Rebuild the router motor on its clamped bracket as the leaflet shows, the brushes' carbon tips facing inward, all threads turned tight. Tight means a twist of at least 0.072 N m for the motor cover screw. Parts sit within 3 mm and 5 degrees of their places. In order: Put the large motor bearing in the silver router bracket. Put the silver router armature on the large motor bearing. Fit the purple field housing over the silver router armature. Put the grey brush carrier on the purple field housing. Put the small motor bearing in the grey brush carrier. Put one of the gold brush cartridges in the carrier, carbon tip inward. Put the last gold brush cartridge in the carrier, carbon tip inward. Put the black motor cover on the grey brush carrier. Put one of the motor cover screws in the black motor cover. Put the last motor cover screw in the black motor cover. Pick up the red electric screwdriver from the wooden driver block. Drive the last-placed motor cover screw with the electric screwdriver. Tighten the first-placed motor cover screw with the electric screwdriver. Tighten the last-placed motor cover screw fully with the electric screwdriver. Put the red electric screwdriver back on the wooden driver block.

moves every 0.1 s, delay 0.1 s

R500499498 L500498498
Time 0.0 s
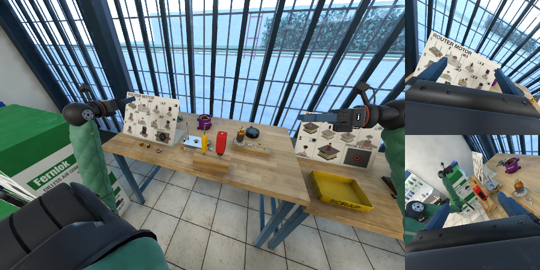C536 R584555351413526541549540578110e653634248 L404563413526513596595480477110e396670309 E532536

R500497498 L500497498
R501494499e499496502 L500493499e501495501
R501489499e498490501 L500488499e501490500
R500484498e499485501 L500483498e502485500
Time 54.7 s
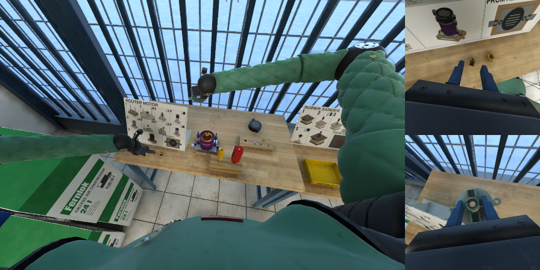C552 R497620417483571568597501524041e628550360 L418685364527590535581499441038e319566281 E492552

R519513452499516499500e496517502
R517522454499514499500e492522503
R514530456499513499500e490527504
R510535461500511500500e486528505
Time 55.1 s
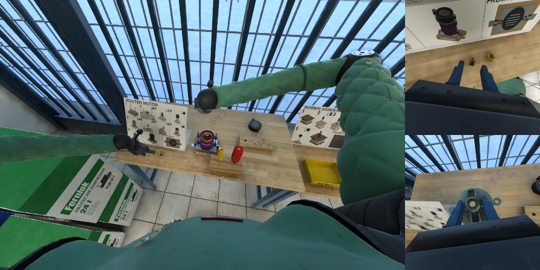C552 R506626397500572570600500500041e629556360 L418686364527590535581499441038e319566281 E492552

R507540465500509500500e484531505
R504538472499507499500e485531504
R502533478499505499500e488526503
R501524485500503500500e489518502
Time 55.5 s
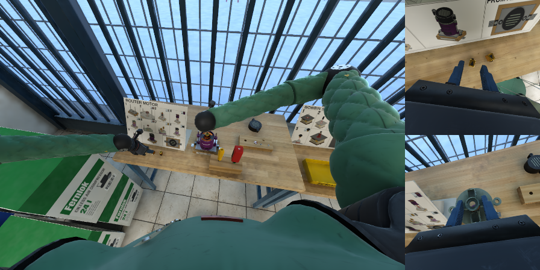C552 R509641383510572569599500486041e624568361 L418685364527590535581499441038e319566281 E492552

R501514491
R500506495
R501501497
hold
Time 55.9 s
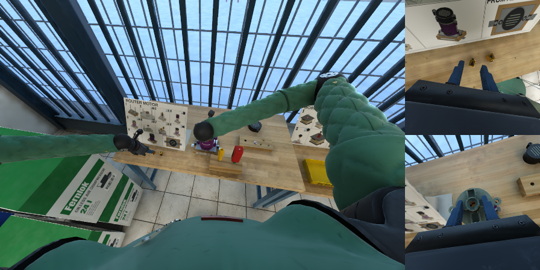C552 R509649378512572569599500484041e621574362 L418686364527590535581499441038e319566281 E492552

R501499499
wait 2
R501502499
R501507499
R501510499501500500500
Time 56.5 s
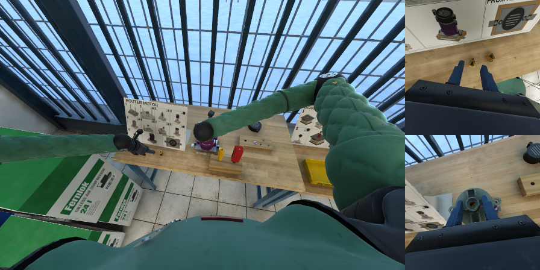C552 R509650378511572569599500484041e621574362 L418686364527590535581499441038e319566281 E492552

R501510500
R501514500
R501519499
R501517499e495509500
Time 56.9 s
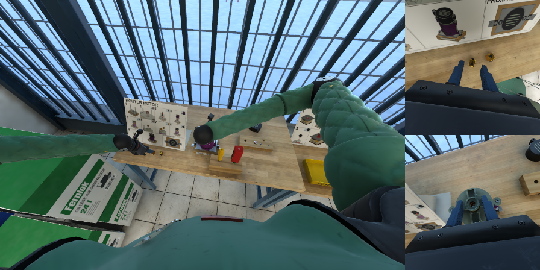C552 R509656379512571569599500484042e620578361 L418686364527590535581499441038e319566281 E492552

R501512499e496505501
R501506499e496502501
Re498502500
hold
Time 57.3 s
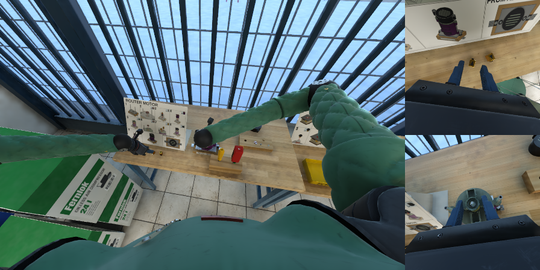C552 R509661379512571569599500484041e619580361 L418686364527590535581499441038e319566281 E492552

hold
R501500499500500500515
hold
hold
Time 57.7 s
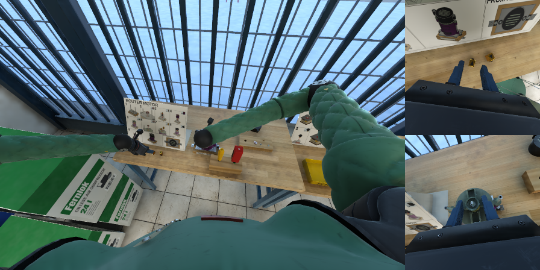C552 R509662379512571569599500484047e619581361 L418686364527590535581499441038e319566282 E492552

hold
hold
hold
R501491496
R501483493
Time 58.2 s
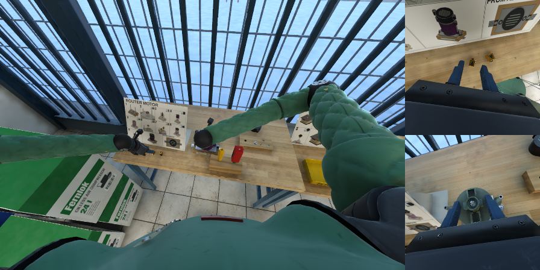C552 R509662378512571569599499484056e619581361 L418686364527590535581499441038e319566281 E492552

R503476492500499500500
R507474493499497500500e511483499
R519478497499494501500e526477491
R533484499499492501482e542477480
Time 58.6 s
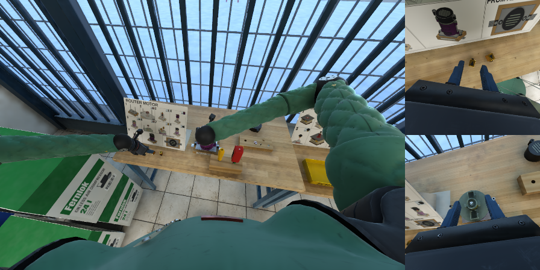C552 R511652376509572569599500487056e622576361 L418686364527590535581499441038e319566281 E492552

R545490501499491500500e554478470
R550494502499491500500e559481462
R551499501499491500500e558483457
R551501501499490500500e556484452
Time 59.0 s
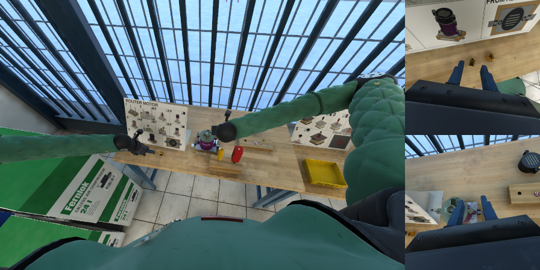C552 R529649377500573569600500500038e644567348 L418686364527590535581499441038e319566282 E492552

R550503502499490500500e551484450
R550506501499491500500
R550507501499491500500e546498440
R550510501498491500500e542501439
